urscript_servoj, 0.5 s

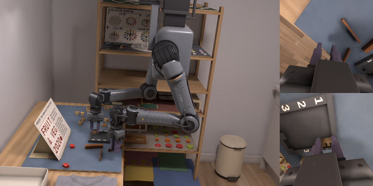R joints 4 -3 -20 87 -37 -93 -36, 404 -51 43, 0 0 -100, 100 6 0, 27. L joints -30 5 -8 125 4 -94 44, 256 218 82, 0 0 -100, 63 -78 0, 26. Torso joints 640. Base. Camera 158 1669 920, -1 -94 -33, -100 -2 8
servoj([0.0769, -0.0599, -0.3482, 1.5159, -0.6495, -1.6174, -0.6314]) # right
rq_move(182) # right
servoj([-0.5289, 0.0810, -0.1319, 2.1787, 0.0629, -1.6400, 0.7721]) # left
rq_move(185) # left
set_torso([0.640])
set_base([0.000, 0.000, 0.0000])

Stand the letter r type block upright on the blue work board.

servoj([0.0750, -0.0591, -0.3470, 1.5182, -0.6502, -1.6183, -0.6319]) # right
rq_move(142) # right
